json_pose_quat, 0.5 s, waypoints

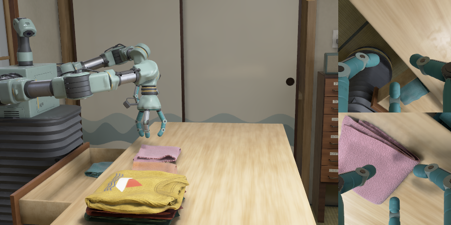R 611 -156 897, 2 -17 -99, -3 99 -17, 63, tips 0 -39 147, 34 20 146, -34 20 147. L 508 223 948, 9 -1 -100, 98 -17 9, 52, tips 0 34 146, 29 -17 147, -29 -17 147. Base. Camera 980 -1644 1290, -19 96 -20, 98 19 -3
{"right": {"position": [0.611, -0.156, 0.897], "rotation": [0.011, -0.014, 0.996, -0.085], "gripper": 0.063, "thumb": [0.000, -0.039, 0.147], "index": [0.034, 0.020, 0.146], "middle": [-0.034, 0.020, 0.147]}, "left": {"position": [0.508, 0.223, 0.948], "rotation": [0.031, 0.763, 0.645, 0.030], "gripper": 0.052, "thumb": [0.000, 0.034, 0.146], "index": [0.029, -0.017, 0.147], "middle": [-0.029, -0.017, 0.147]}, "base": [0.000, 0.000, 0.000]}

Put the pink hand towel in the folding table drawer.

{"right": {"position": [0.653, -0.132, 0.864], "rotation": [-0.002, 0.018, 0.995, -0.098], "thumb": [0.000, -0.040, 0.147], "index": [0.034, 0.020, 0.147], "middle": [-0.034, 0.019, 0.147]}, "left": {"position": [0.508, 0.224, 0.948], "thumb": [0.000, 0.034, 0.147]}}
